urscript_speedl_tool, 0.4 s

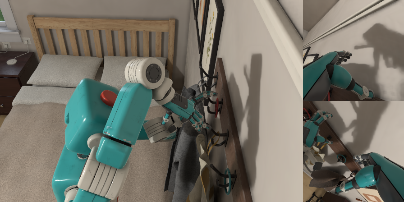R 65 470 455, 0 100 0, 100 0 -6, 63, tips 10 -8 81, 14 69 82, 3 70 83, -8 70 80, -19 69 68. L 162 533 561, 96 -1 -27, -19 70 -69, 63, tips 10 15 78, 14 -76 78, 3 -77 79, -8 -77 76, -19 -74 64. Camera 2312, 0 66 75, 100 0 0

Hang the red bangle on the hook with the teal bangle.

speedl(in_tool([0.004, 0.001, 0.000, 0.00, -0.01, 0.00]), a=5) # right
rq_move(0) # right
set_thumb([0.000, 0.000, 0.000]) # right
set_index([0.000, 0.000, 0.000]) # right
set_middle([0.000, 0.000, 0.000]) # right
set_ring([0.000, 0.000, 0.000]) # right
set_little([0.000, 0.000, 0.000]) # right
speedl(in_tool([-0.188, -0.138, -0.027, 0.16, -0.14, 0.00]), a=5) # left
rq_move(0) # left
set_thumb([0.000, 0.000, 0.000]) # left
set_index([0.000, 0.000, 0.000]) # left
set_middle([0.000, 0.000, 0.000]) # left
set_ring([0.000, 0.000, 0.000]) # left
set_little([0.000, 0.000, 0.000]) # left
